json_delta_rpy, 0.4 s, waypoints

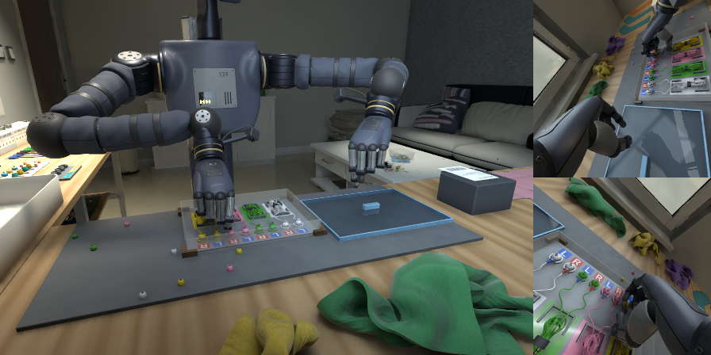R 507 -56 28, 0 0 -100, 100 -1 0, 11, tips 17 29 106, 17 66 109, 6 43 74, -10 40 66, -21 39 60. L 529 238 102, 0 0 -100, -64 77 0, 7, tips 15 -31 125, 16 -63 126, 6 -43 74, -10 -40 66, -21 -39 59. Base. Camera 1110 -147 324, -91 28 -30, 30 96 -2

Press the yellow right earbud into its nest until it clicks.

{"right": {"position": {"x": -0.1, "y": -49.4, "z": 0.1}, "rotation": {"roll": 0.0, "pitch": 0.1, "yaw": 0.0}, "thumb": {"thumb_x": -0.2, "thumb_y": 0.4, "thumb_z": -0.3}, "index": {"index_x": 0.0, "index_y": 0.0, "index_z": -1.0}, "middle": {"middle_x": -0.1, "middle_y": 0.1, "middle_z": 0.4}, "ring": {"ring_x": 0.0, "ring_y": 0.0, "ring_z": 0.1}, "little": {"little_x": 0.2, "little_y": 0.0, "little_z": 0.5}}, "left": {"position": {"x": 0.0, "y": -0.3, "z": 0.5}, "thumb": {"thumb_x": -0.6, "thumb_y": 0.5, "thumb_z": 0.0}, "index": {"index_x": -0.1, "index_y": 0.8, "index_z": 0.0}, "middle": {"middle_x": 0.4, "middle_y": 0.5, "middle_z": -0.7}, "ring": {"ring_x": 0.0, "ring_y": 0.0, "ring_z": 0.2}, "little": {"little_x": 0.6, "little_y": 0.0, "little_z": -0.7}}, "base": {"forward": 0.1, "left": 0.0, "turn_left": 0.0}}
